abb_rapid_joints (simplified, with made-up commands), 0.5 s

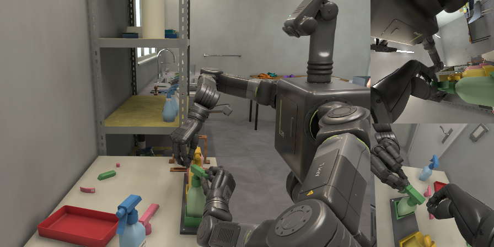R joints 100 43 -95 131 66 -60 50, 367 -44 193, 0 0 -100, 70 72 0, 0, tips 15 42 124, 23 51 125, 6 50 125, -10 41 61, -21 40 55. L joints 70 59 -111 118 -153 -51 142, 306 40 184, 49 -87 0, 76 43 -50, 5, tips 15 -35 123, 24 -54 125, 4 -56 125, -10 -43 56, -22 -42 51. Torso joints 295. Base. Camera 354 855 564, 2 -97 -26, -100 -2 0
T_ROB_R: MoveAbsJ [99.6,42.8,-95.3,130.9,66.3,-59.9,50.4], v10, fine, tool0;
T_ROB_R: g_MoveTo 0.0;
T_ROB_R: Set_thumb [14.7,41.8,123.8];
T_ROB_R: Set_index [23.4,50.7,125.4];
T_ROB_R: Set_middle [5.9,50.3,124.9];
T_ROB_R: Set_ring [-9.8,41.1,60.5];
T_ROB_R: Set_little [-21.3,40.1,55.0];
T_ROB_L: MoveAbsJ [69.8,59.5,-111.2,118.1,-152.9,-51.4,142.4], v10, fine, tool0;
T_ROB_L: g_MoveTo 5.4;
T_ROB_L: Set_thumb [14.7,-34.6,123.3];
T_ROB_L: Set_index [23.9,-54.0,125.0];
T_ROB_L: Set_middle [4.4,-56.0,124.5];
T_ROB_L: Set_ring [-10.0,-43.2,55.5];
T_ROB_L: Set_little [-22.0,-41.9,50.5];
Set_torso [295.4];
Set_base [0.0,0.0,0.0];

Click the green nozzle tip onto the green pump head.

T_ROB_R: MoveAbsJ [99.6,42.7,-95.2,130.9,66.3,-60.0,50.6], v10, fine, tool0;
T_ROB_R: Set_thumb [15.2,45.2,122.4];
T_ROB_R: Set_index [23.6,49.8,124.3];
T_ROB_R: Set_middle [6.2,48.4,124.0];
T_ROB_R: Set_ring [-9.9,40.8,60.6];
T_ROB_R: Set_little [-21.0,40.1,55.1];
T_ROB_L: MoveAbsJ [76.6,56.6,-116.7,113.6,-154.9,-57.5,147.6], v60, fine, tool0;
T_ROB_L: g_MoveTo 0.0;
T_ROB_L: Set_thumb [18.1,-56.6,114.6];
T_ROB_L: Set_index [20.4,-41.5,120.1];
T_ROB_L: Set_middle [4.9,-44.1,118.7];
T_ROB_L: Set_ring [-10.1,-43.4,55.4];
T_ROB_L: Set_little [-21.6,-41.9,50.4];
Set_base [0.1,-0.1,0.0];
